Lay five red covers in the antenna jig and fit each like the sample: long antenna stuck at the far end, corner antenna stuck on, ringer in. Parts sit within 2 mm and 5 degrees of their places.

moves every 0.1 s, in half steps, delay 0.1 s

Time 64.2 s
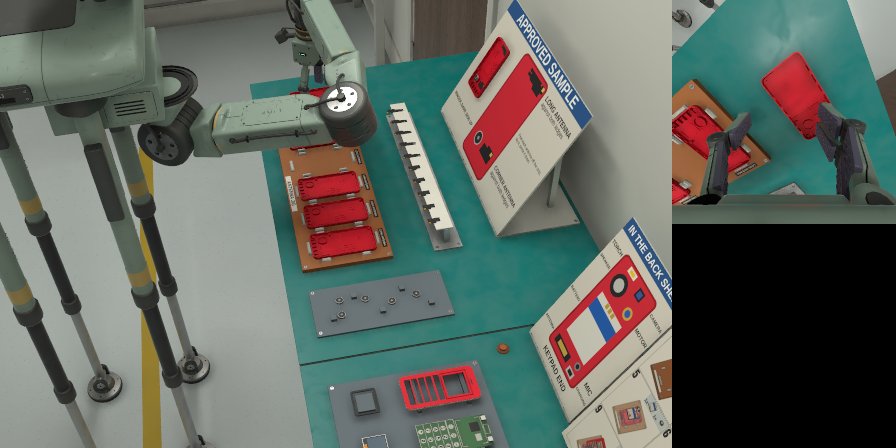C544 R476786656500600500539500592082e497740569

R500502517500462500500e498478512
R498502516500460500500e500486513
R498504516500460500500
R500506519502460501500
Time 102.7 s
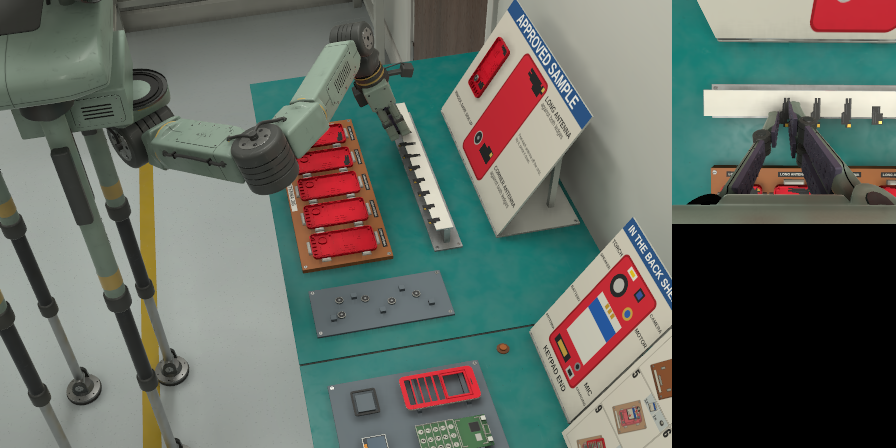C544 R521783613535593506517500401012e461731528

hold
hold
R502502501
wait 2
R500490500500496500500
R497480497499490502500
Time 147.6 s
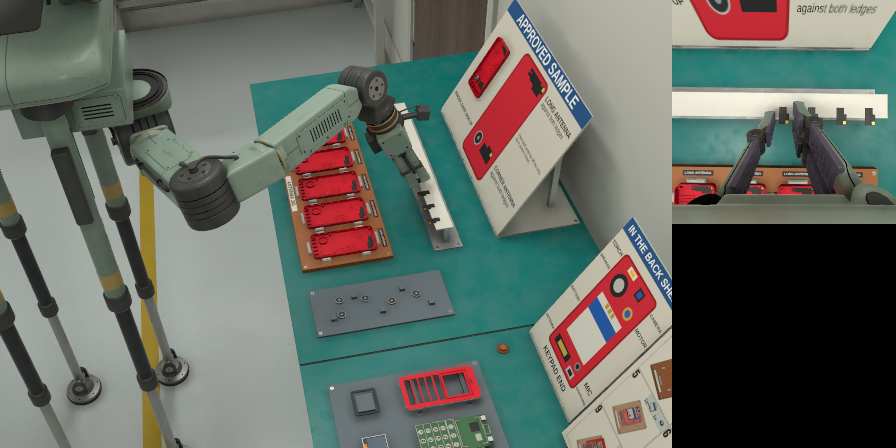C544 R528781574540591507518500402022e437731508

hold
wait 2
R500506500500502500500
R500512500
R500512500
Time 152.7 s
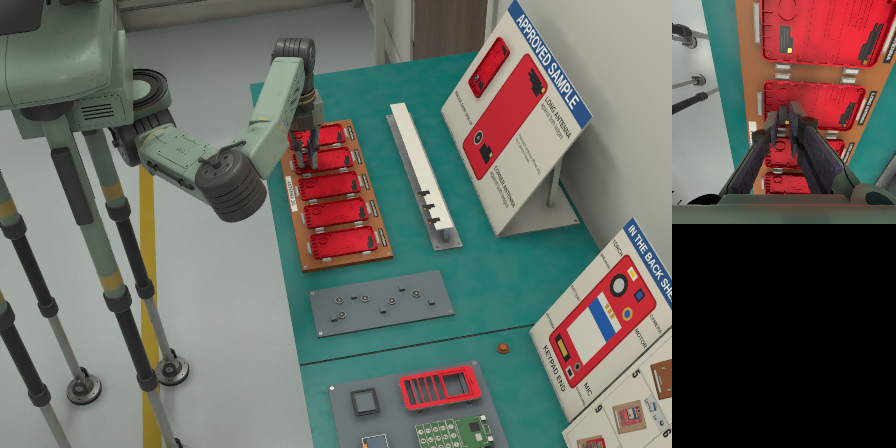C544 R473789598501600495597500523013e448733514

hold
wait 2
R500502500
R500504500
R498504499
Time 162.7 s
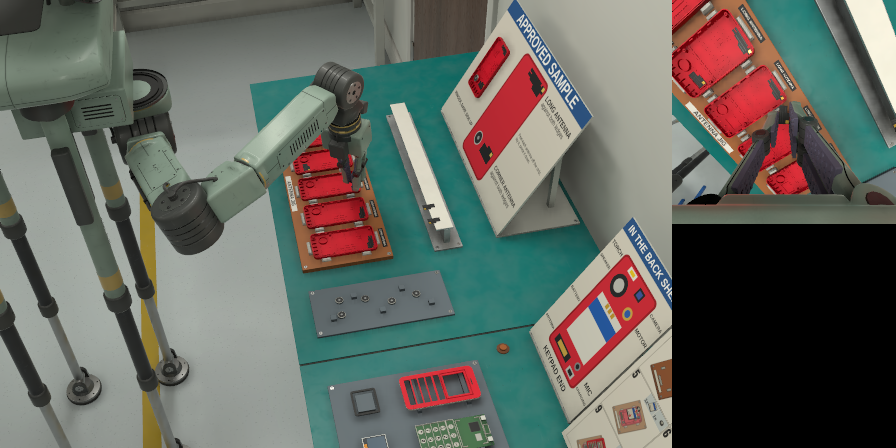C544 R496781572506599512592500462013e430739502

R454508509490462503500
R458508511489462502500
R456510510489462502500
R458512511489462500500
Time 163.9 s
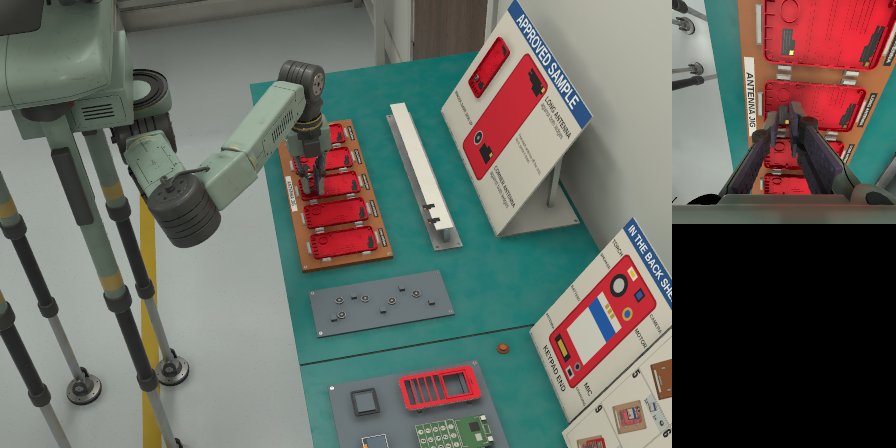C544 R476789577501600496597500524013e429735503

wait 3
R501502498500498500500
R501504498
R498504499500498500500
R496502501
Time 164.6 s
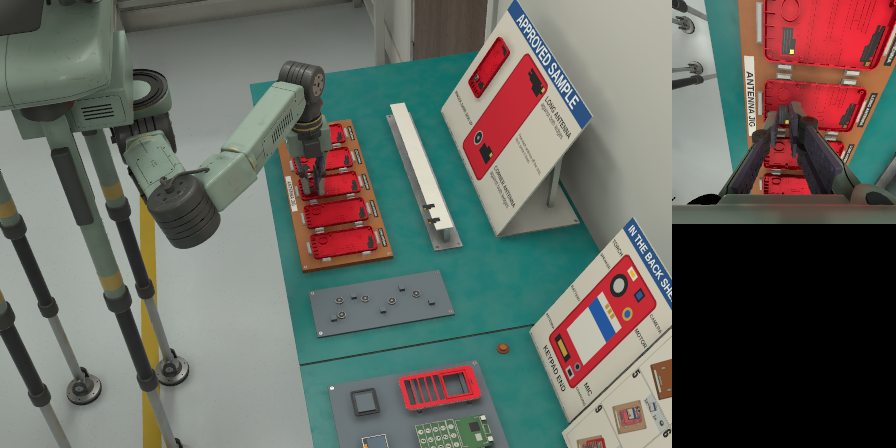C544 R476789577501600496597500525013e429735502

hold
hold
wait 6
R501500498
hold
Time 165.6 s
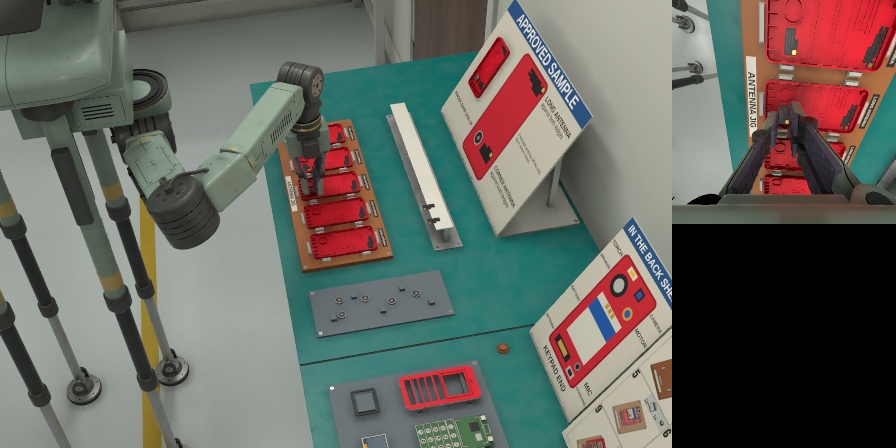C544 R476789577501600496597500525013e429736502

hold
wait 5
R500500500500500500510
R500500500500500500506
hold
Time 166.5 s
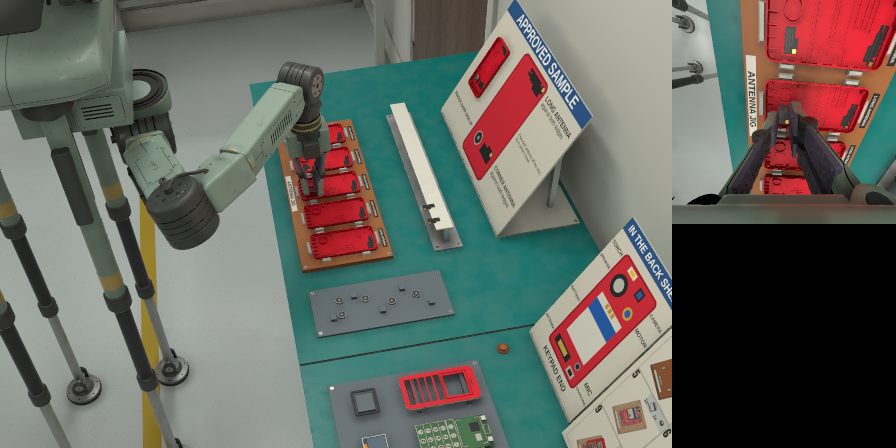C544 R476789577501600496597500525013e428736502

hold
hold
hold
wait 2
R507496505505498493500
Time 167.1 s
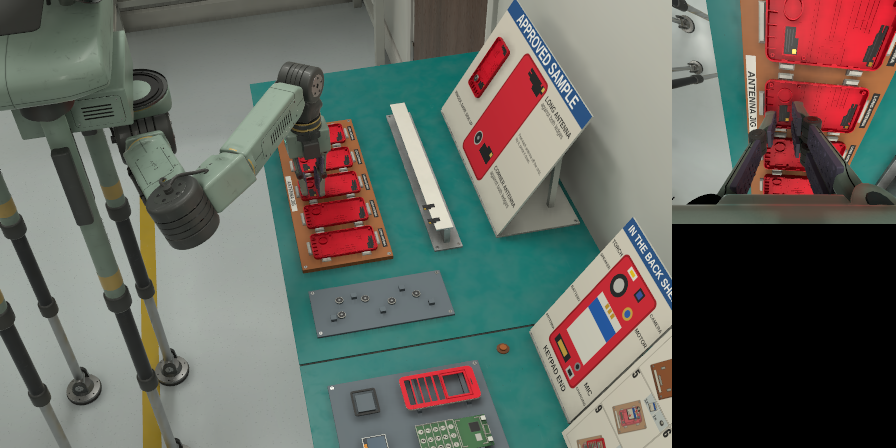C544 R476789577501600496597500525019e428736502

R512492508508496488500
R516496510509494486500
R516502510509494486500
R509508505507496492500
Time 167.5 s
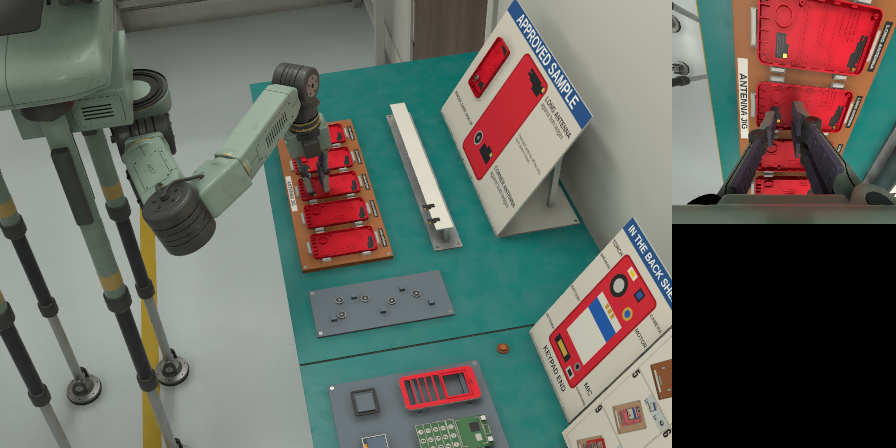C544 R478788578509600501595491528019e427738501

R504508501
R500510500
R500508500
hold
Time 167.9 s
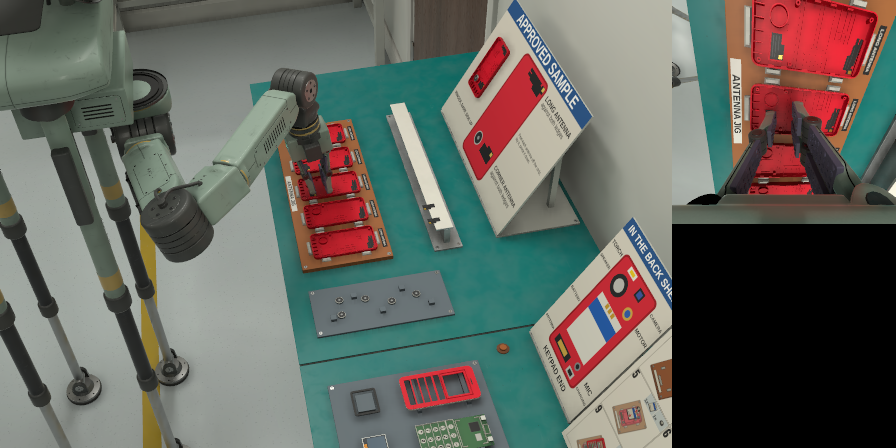C544 R479790579511599504595488529019e425741500

R500502500
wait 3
R500498500
R500494500500502500500
R505482498502510501500
R513470494504520501503
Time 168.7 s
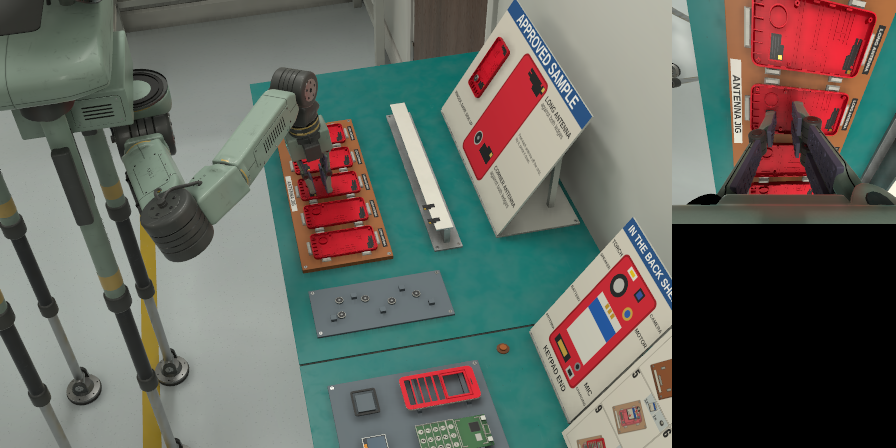C544 R479789579511599504595488528019e425740500

R525470490508530503500
R535476485509536503500
R541482481509540503500
R541484481509538503500
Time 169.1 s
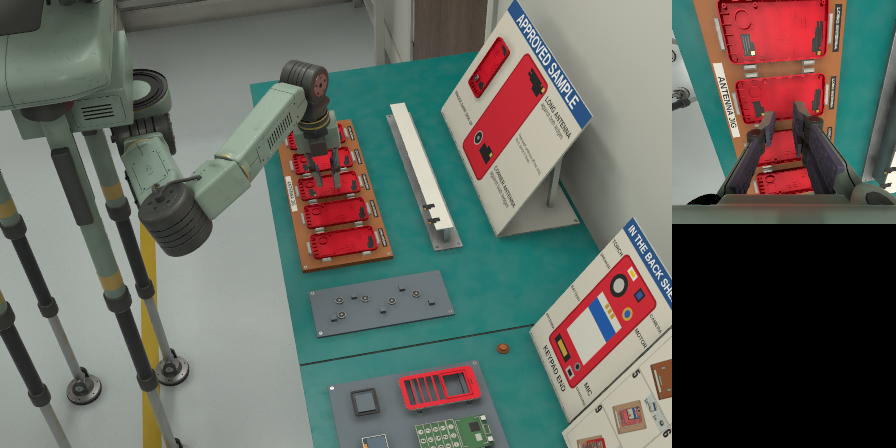C544 R485783576510599507599489505022e425738500

R543486479510538501500
R543490481510538501500
R543492479510540501500
R543492479509538499500
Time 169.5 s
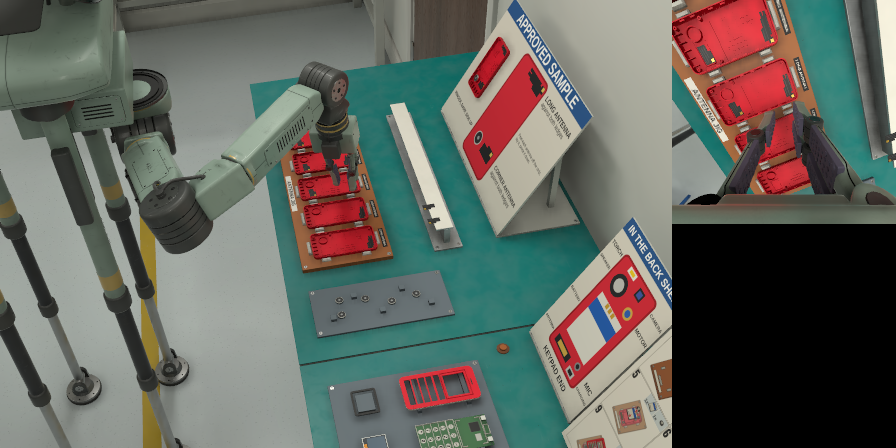C544 R494781572511599511597492476022e426737501

R543492479510538497500
R543492481510538497500
R543494479510538497500
R545494480510538497500
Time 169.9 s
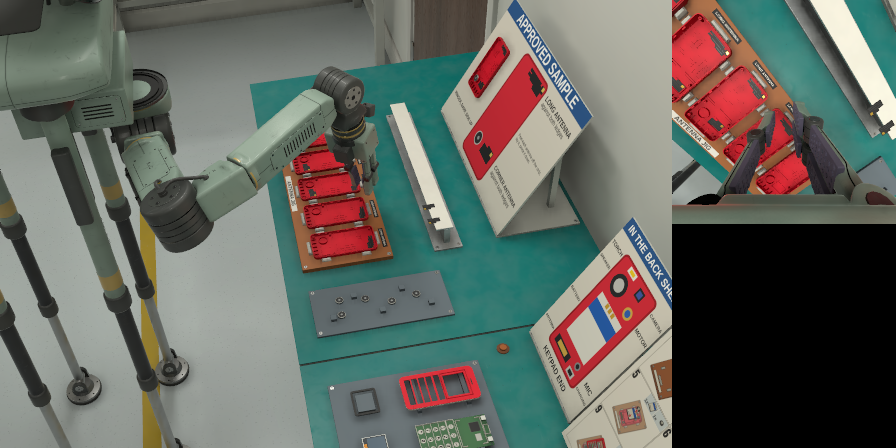C544 R503779568515598514586494450022e426736501

R545496480508538494500
R543496479508538494500
R544496477508538494500
R543496479508538494500
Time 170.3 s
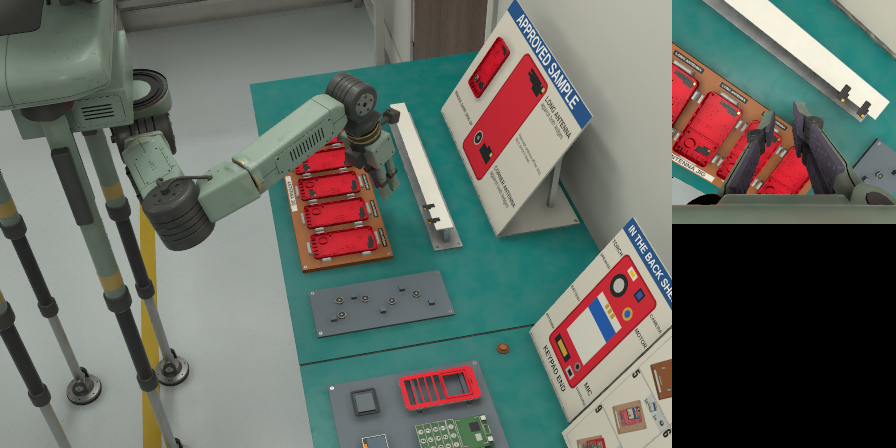C544 R511778564521596516571496430022e427736501

R545498480507538492500
R545500480507538492500
R546500478507538492500
R544502477507538492500
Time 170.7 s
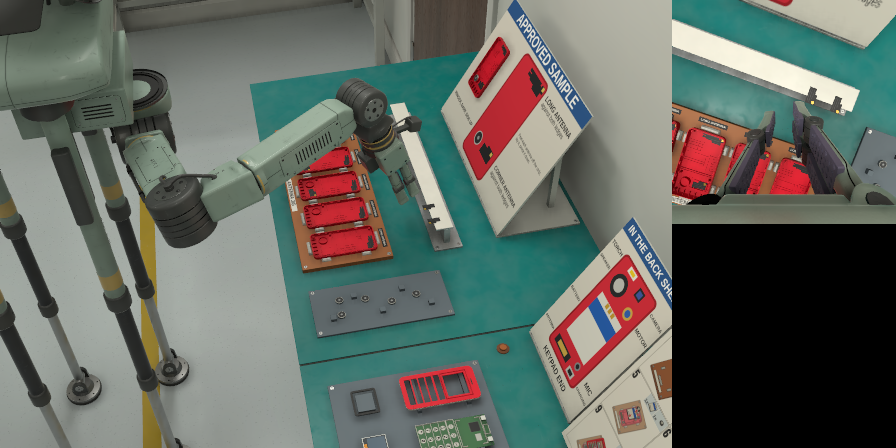C544 R522778559531594514545498411022e428735502

R542504479505538491500
R538508482503536491500
R526512488503526492500
R510516495501514496500
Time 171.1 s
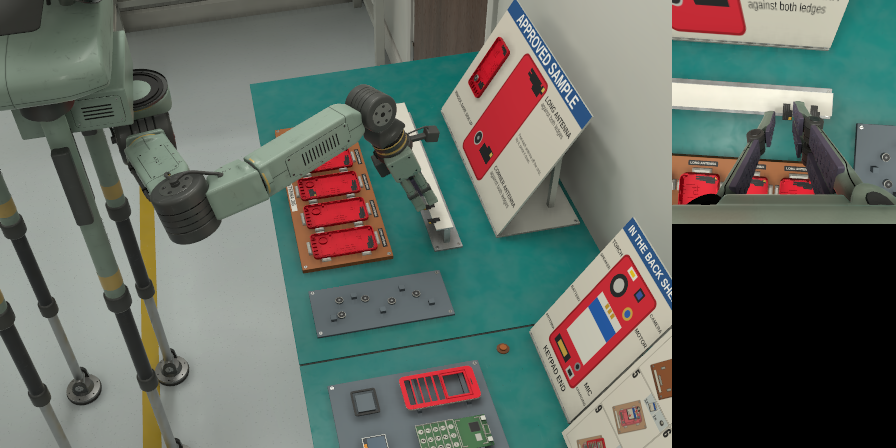C544 R531779555539592508521500402022e430734503

hold
hold
hold
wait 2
R501508498
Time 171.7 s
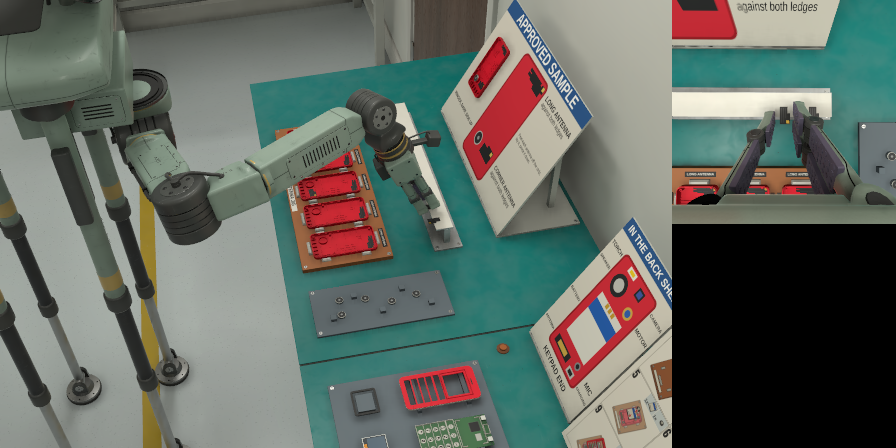C544 R531781554540591507517500401022e430734503

R501514498
R501514498
R498508499
R498504499
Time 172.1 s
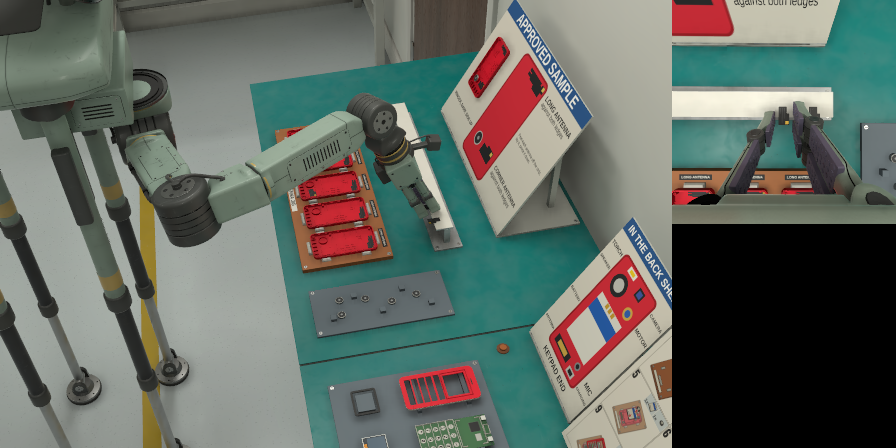C544 R531783554540591507517500401022e430735503

R500504500
R500504500500500500486
hold
hold
hold
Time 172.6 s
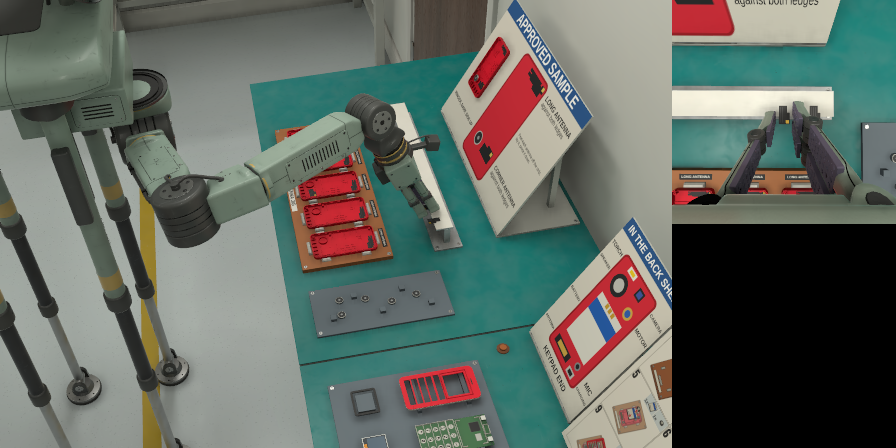C544 R531783554540591507517500401018e430736503

R502502501
hold
hold
hold
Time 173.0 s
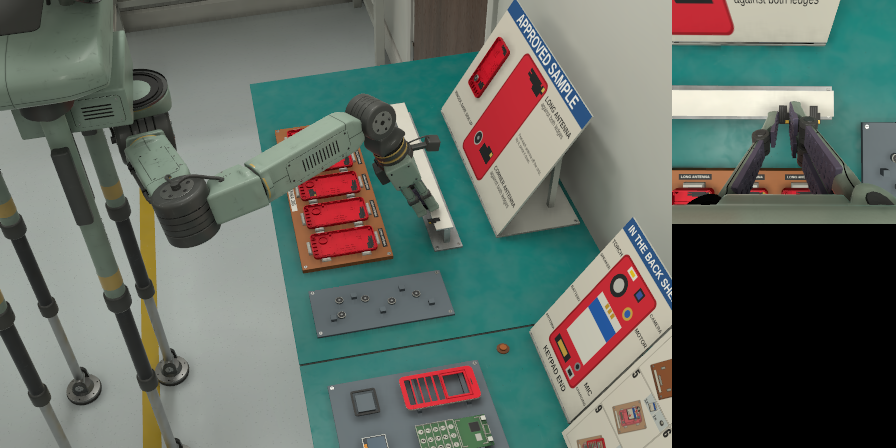C544 R531783554540591507517500401013e430736503

R498488499499494502500
R493476502499488504500
R478476503498478506500
R463484502497468508500
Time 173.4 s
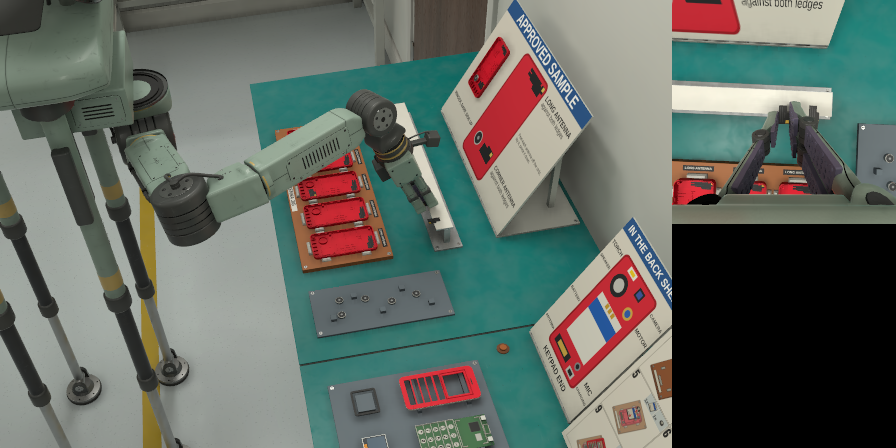C544 R531781554539592508521500402013e430735503

R457494502497462509500
R456498504496462511500
R456500504496462511500
R457500502494462511500
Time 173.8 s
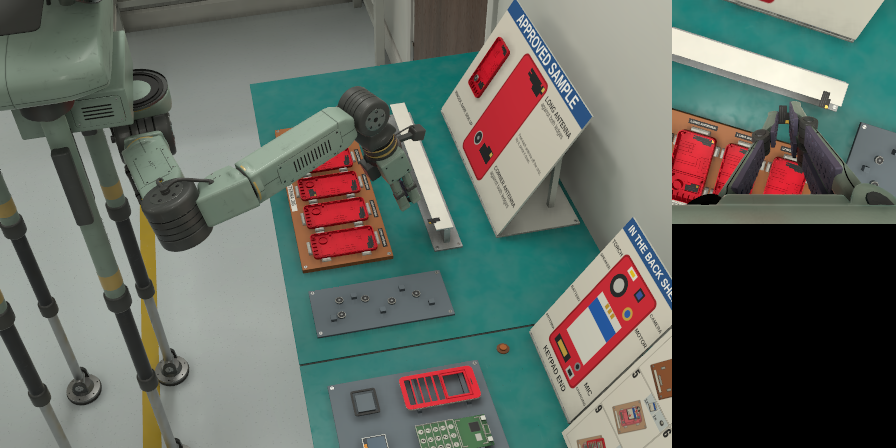C544 R522779555530594515545499411013e426736501

R455500501492462510500
R454502503492462510500
R455504501492462510500
R457504502493462508500
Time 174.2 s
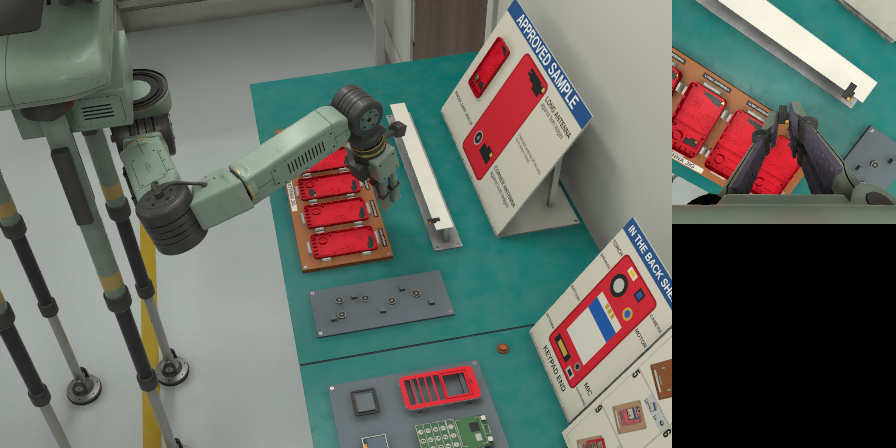C544 R511779555518597517571499429013e424737500

R455504501493462508500
R457504502491464507500
R457504502489464507500
R457506502490462505500
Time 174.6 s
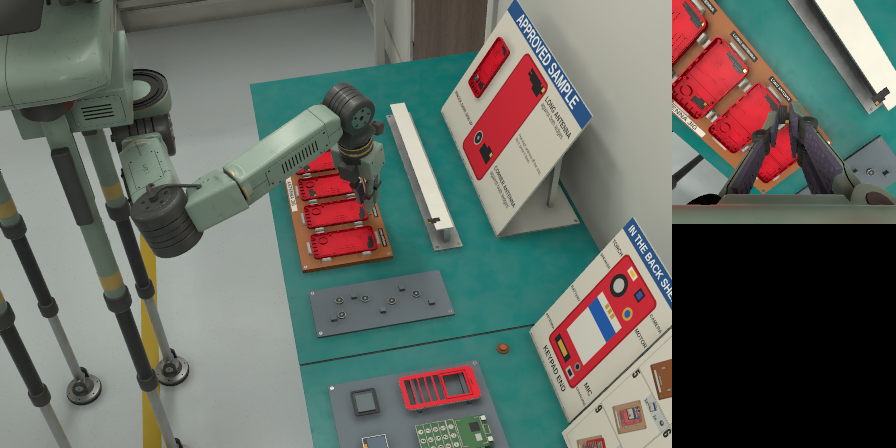C544 R502780555509599514587499451013e422737499

R455508501490462505500
R457508502490464505500
R457508502490462505500
R457508502490462503500
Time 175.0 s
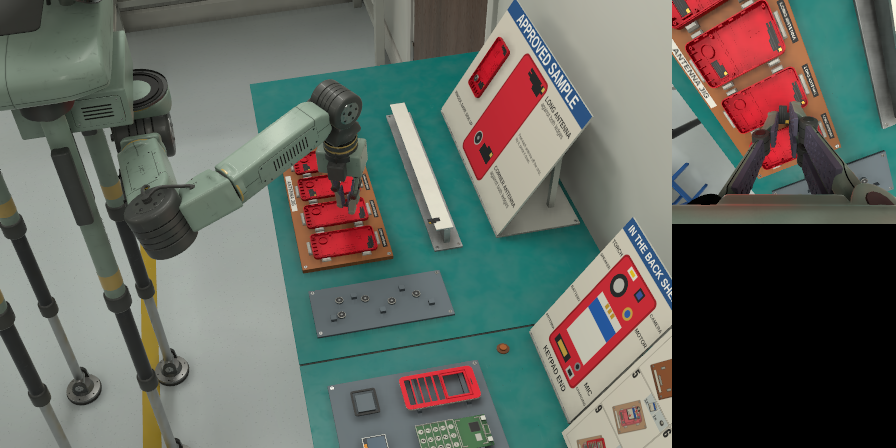C544 R494781556503600509596499473013e420737499

R458510500490462503500
R460512500489462502500
R461518501489462500500e482498496
R466520501490464499500e475476499
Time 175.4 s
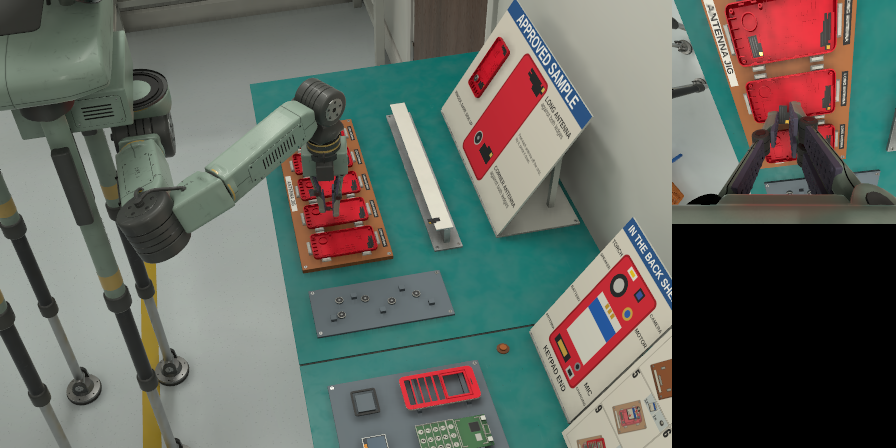C544 R485783556500600502600500502013e417738498

R475522499492474499500e480478502
R487522500496486501500e492496499
R497516501499494502500
hold
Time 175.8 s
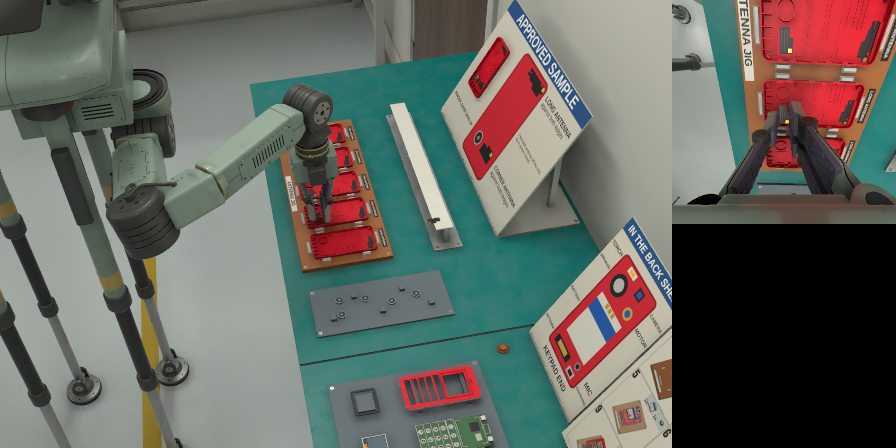C544 R480788556501600496598500521013e413736497

hold
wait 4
R501502498
hold
R498502499
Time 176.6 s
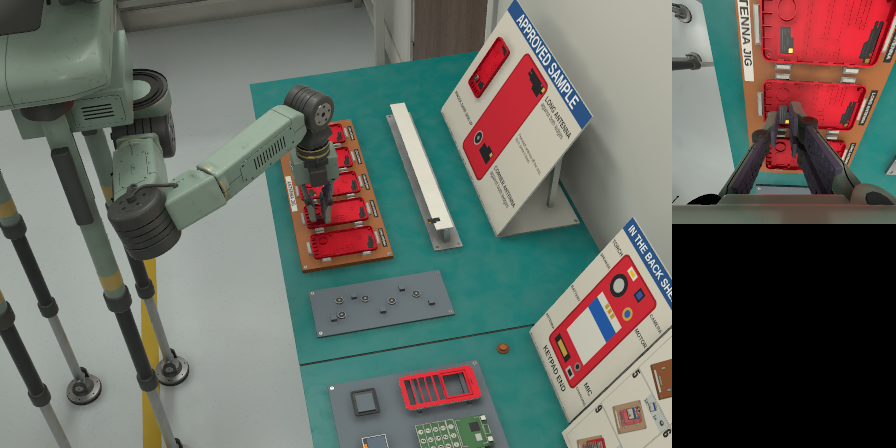C544 R480789556501600496598500522013e413736497

R496502501499502497500
hold
R498500499500500500500
hold
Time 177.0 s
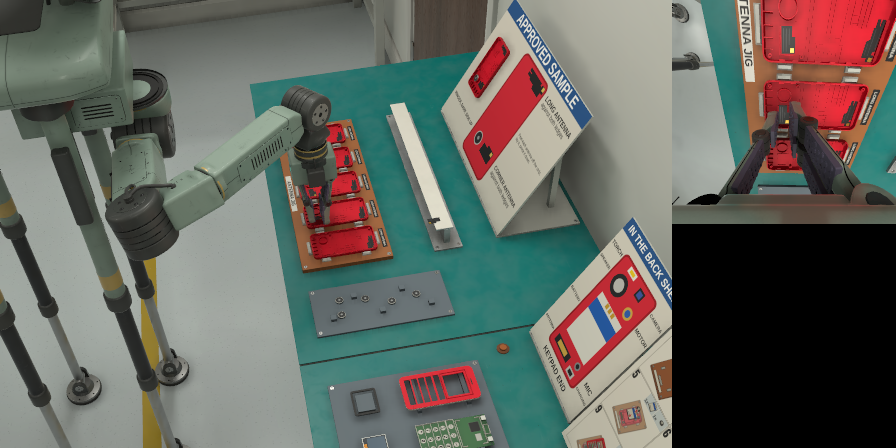C544 R479789556502600495598499521013e412736497

hold
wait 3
R500500500500500500510
R500500500500500500506
hold
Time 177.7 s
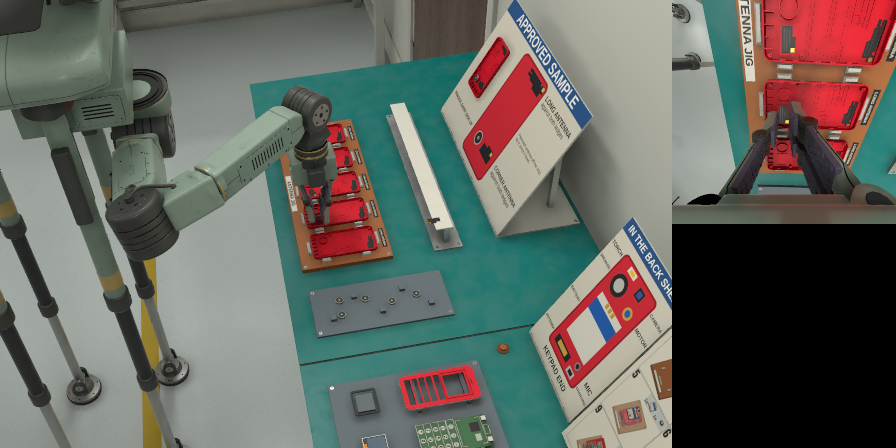C544 R479789556501600496598500521013e412736497

hold
hold
hold
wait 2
R507496505504496495500
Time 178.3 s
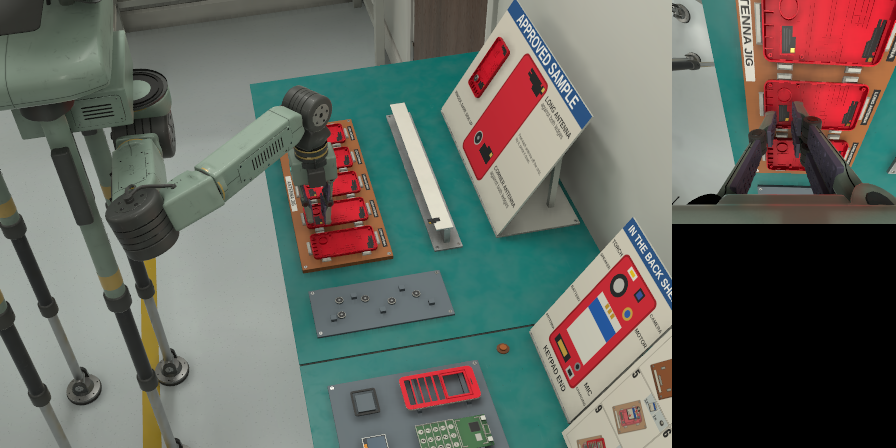C544 R479789556501600496598500521019e412736497

R514492509508490488500
R518496510510488484500
R516502510509490486500
R509508505505494491500
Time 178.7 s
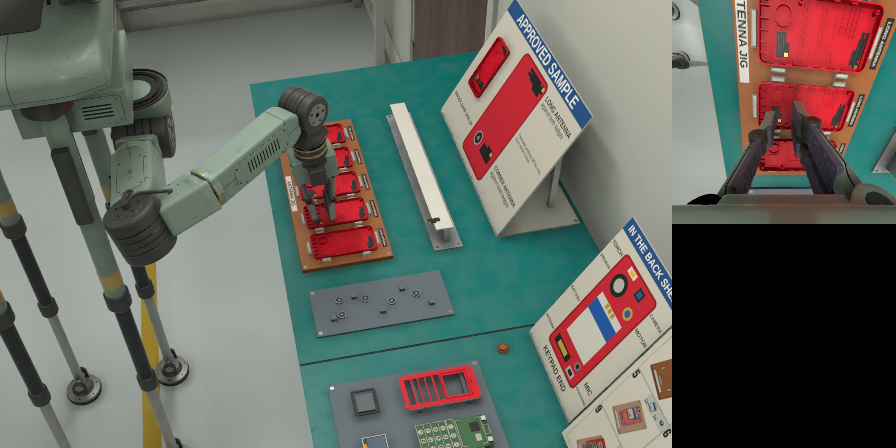C544 R481788557508600501596492526019e411739496

R504510501
R500510500
R500506500
R500504500
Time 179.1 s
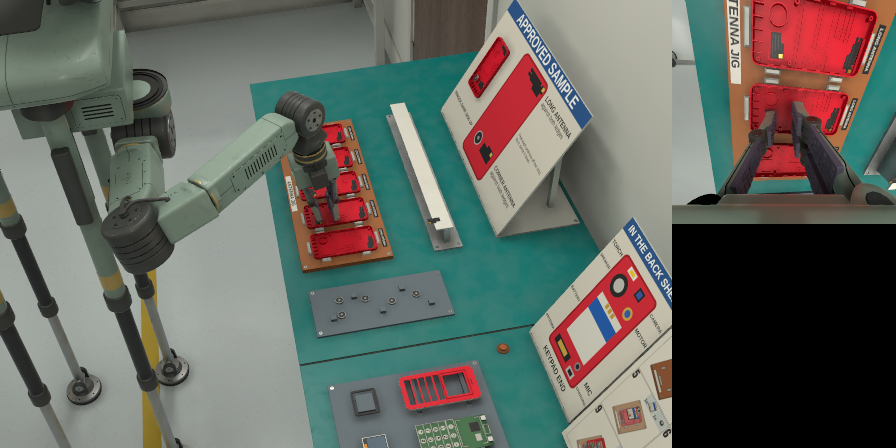C544 R483790558512599503595488529019e410742495

hold
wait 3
R500498500
R500494500502502501500
R504482499504510501500
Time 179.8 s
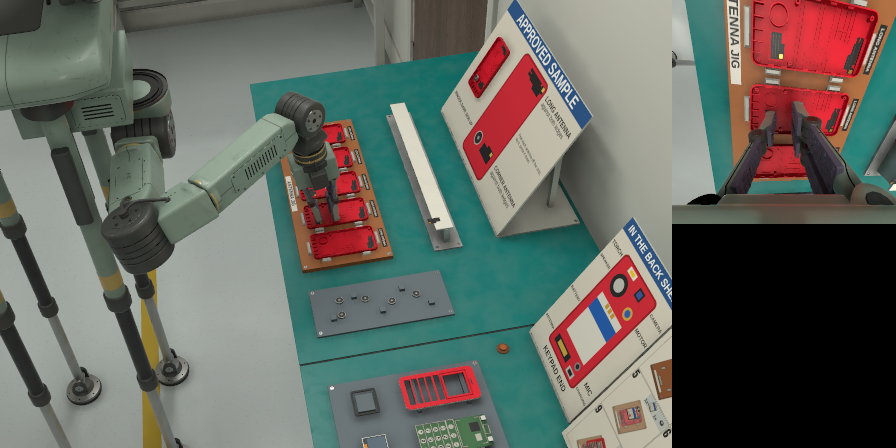C544 R483790558512599503595488529019e410742495

R511472498504520501503
R524470494506528502500
R533476491509536505500
R538482490509538503500
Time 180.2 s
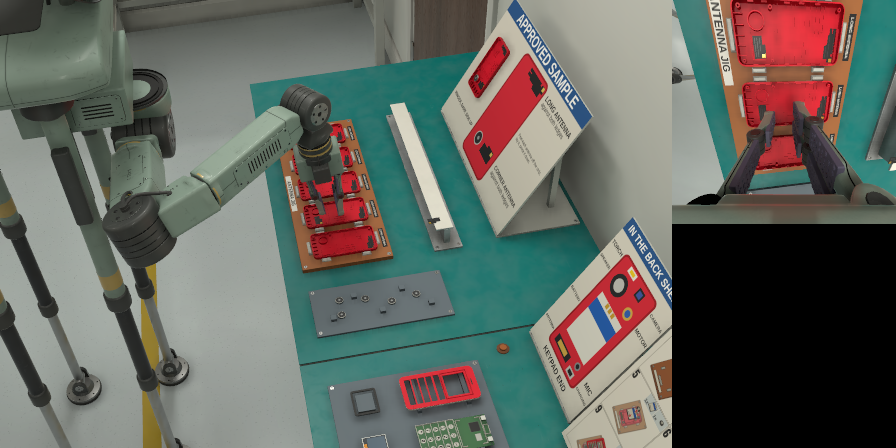C544 R485785557511599505598488516022e411739496

R540484489509538503500
R540486489510538501500
R542490489510540501500
R542492489509538499500
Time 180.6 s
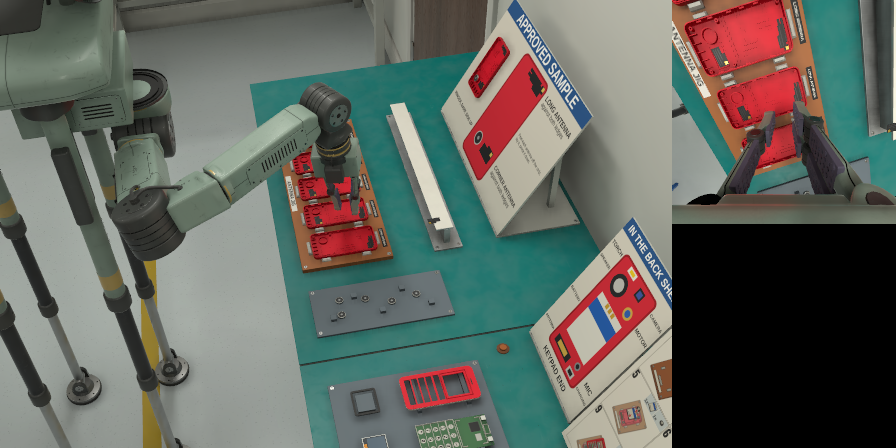C544 R494781555510599510598491483022e415737498

R542492489509538499500
R541492487509538499500
R542492489510538497500
R544494490510538495500
